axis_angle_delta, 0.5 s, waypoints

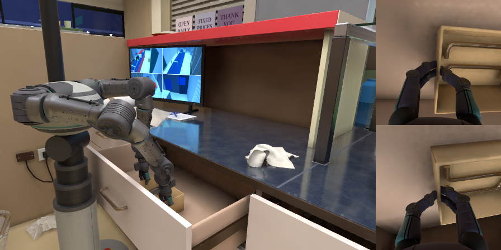R 371 -45 628, 7 26 -96, -72 68 13, 0, tips 0 -5 96, 8 4 96, -8 4 96. L 254 102 630, 10 2 -99, 70 -71 5, 0, tips 0 3 95, 8 -5 96, -8 -5 96. Camera 499 -792 1113, -8 97 -25, 100 9 2

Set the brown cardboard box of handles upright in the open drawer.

right position: -0.1 0.1 0.7; thumb: 0.0 -0.1 0.0; index: 0.0 0.1 0.0; middle: 0.0 0.1 0.0
left position: 0.0 -0.1 0.6; rotation: -0.63 -0.77 0.10 0.1; thumb: 0.0 0.1 0.0; index: 0.0 -0.1 0.0; middle: 0.0 -0.1 0.0
